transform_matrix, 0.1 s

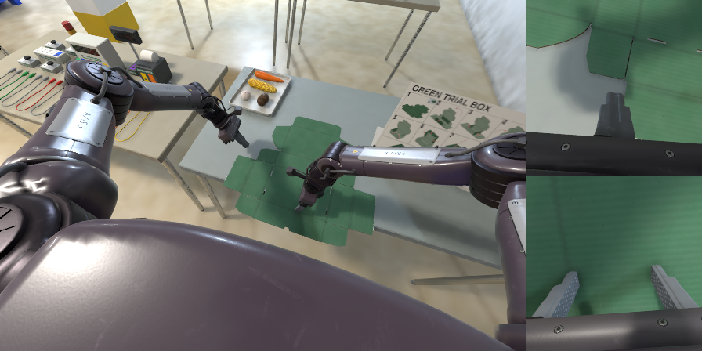R 446 -22 816, 1 15 -99, 100 -1 0, 84. L 585 258 867, 5 -59 -81, -99 -12 3, 0. Base. Camera 117 23 1508, 47 16 -87, 32 -95 0
right matrix: 0.012 1.000 0.005 0.446 0.989 -0.013 0.145 -0.022 0.145 0.003 -0.989 0.816; gripper: 0.084
left matrix: 0.116 -0.992 0.046 0.585 -0.798 -0.120 -0.590 0.258 0.591 0.032 -0.806 0.867; gripper: 0.000
base: 0.000 0.000 0.000

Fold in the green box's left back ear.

right matrix: 0.006 1.000 -0.006 0.435 0.990 -0.005 0.141 -0.023 0.141 -0.006 -0.990 0.808; gripper: 0.085
left matrix: 0.120 -0.992 0.043 0.586 -0.798 -0.122 -0.590 0.244 0.591 0.036 -0.806 0.844
